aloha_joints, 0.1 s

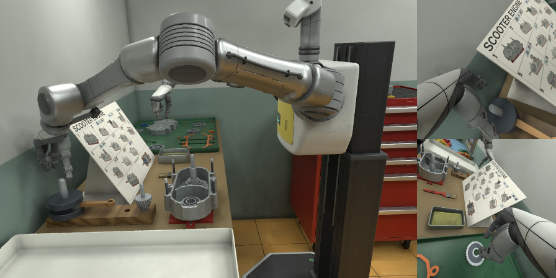R joints 42 80 -28 110 101 -66 -16, 604 -373 947, -1 1 -100, 61 79 0, 12, tips 15 31 134, 16 71 136, 7 47 80, -11 43 71. L joints 102 56 -108 81 116 -33 -2, 795 229 937, 0 0 -100, -79 61 0, 104, tips 9 10 133, 26 -112 135, 6 -113 135, -11 -44 72. Torso joints 615. Base. Camera 367 969 1243, 2 -96 -30, -100 -1 -4
[1.773, 0.972, -1.883, 1.407, 2.028, -0.578, -0.041, 1.00, 0.009, 0.010, 0.133, 0.026, -0.112, 0.135, 0.006, -0.113, 0.135, -0.011, -0.044, 0.072, 0.739, 1.399, -0.490, 1.921, 1.760, -1.159, -0.272, 0.11, 0.015, 0.031, 0.134, 0.016, 0.071, 0.136, 0.007, 0.047, 0.080, -0.011, 0.043, 0.071, 0.615, 0.000, 0.000, 0.000]

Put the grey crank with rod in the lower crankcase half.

[1.774, 0.974, -1.884, 1.409, 2.027, -0.576, -0.040, 1.00, 0.009, 0.010, 0.133, 0.026, -0.112, 0.135, 0.006, -0.113, 0.135, -0.011, -0.043, 0.072, 0.720, 1.395, -0.498, 1.925, 1.735, -1.138, -0.271, 0.11, 0.015, 0.031, 0.134, 0.016, 0.070, 0.136, 0.007, 0.047, 0.080, -0.011, 0.043, 0.071, 0.615, 0.000, 0.000, 0.000]
